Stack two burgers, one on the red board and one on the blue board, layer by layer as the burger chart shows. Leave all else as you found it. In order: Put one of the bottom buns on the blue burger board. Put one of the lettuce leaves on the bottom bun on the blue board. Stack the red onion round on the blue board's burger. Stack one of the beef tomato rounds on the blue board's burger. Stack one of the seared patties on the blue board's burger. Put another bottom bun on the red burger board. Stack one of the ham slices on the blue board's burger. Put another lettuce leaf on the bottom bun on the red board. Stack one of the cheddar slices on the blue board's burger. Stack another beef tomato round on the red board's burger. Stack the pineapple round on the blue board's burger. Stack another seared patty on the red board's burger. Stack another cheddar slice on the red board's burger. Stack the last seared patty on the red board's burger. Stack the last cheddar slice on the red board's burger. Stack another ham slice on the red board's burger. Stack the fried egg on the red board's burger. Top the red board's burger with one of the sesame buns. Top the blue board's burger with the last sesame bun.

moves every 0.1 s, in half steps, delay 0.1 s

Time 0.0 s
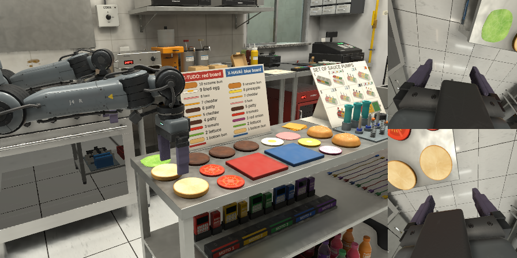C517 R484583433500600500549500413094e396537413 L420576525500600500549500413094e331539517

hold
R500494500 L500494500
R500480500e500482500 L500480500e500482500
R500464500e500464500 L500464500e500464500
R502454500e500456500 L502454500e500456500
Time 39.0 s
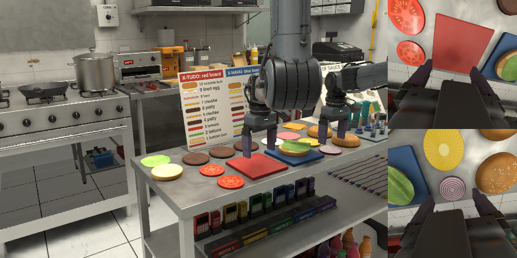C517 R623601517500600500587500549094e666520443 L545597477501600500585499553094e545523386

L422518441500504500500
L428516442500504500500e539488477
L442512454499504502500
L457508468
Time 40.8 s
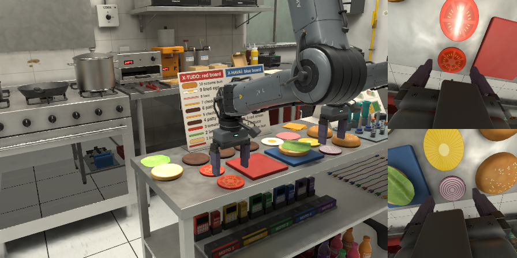C517 R624602517500600500587500549094e666520443 L524601461500600500587500549094e555520381

R498536499
R499536502
R500532500
R502526499
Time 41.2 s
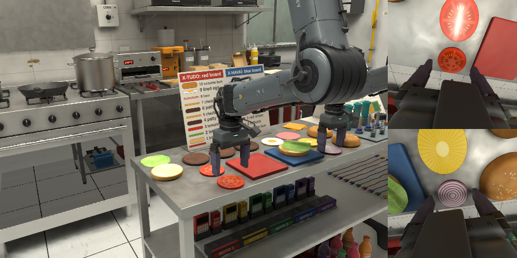C517 R623609517500600500587500549094e662521443 L524601461500600500587500549094e555520381

R500514500
hold
hold
R500502500500500500480
hold
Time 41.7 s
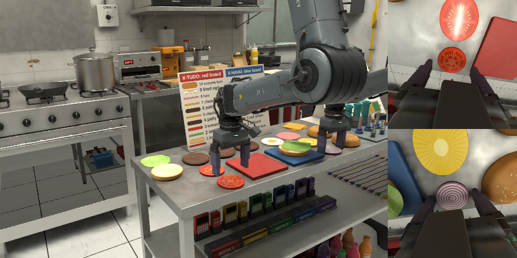C517 R624612517500600500587500549094e661521443 L524601461500600500587500549094e555520381

hold
hold
hold
hold
R500500500
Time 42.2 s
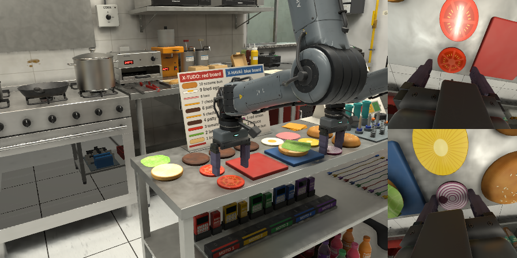C517 R624612517500600500587500549075e661521443 L524601461500600500587500549094e555520381

R500486500
R500470500
R500452500
R500438500
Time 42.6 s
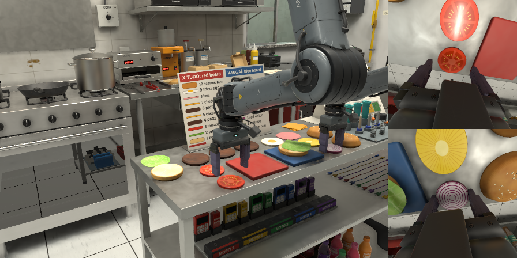C517 R623607517500600500587500549075e664520443 L524601461500600500587500549094e555520381

R494434498
R486440498
R465460493
R447478490
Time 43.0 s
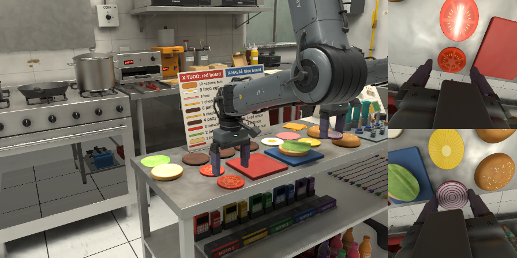C517 R621593516500600500587500549074e674520448 L524601461500600500587500549094e555520381

R449490491
R461496492
R479500494500500500500
R492500498
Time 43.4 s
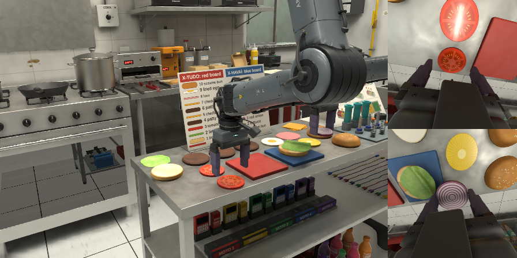C517 R612592514500600500587500549074e676522455 L524601461500600500587500549094e555520381

hold
hold
hold
R480500497 L500514500
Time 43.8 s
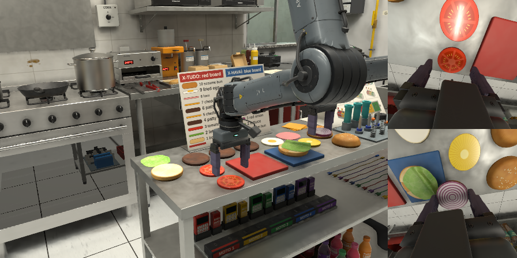C517 R611592514500600500587500549074e676522456 L524601461500600500587500549094e555520381

R459500491 L501528498
R435502487 L499534498
R422504484 L501536498
R419506485 L501532498
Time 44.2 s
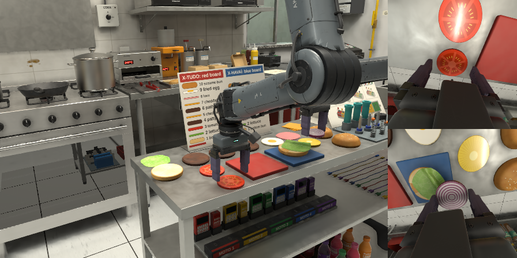C517 R602592512500600500587500549074e674524463 L524606461500600500587500549094e553520381

R429512486 L500524500
R453528490 L502514501
R479542494 L501504498498500499484
R495538497 L501502498
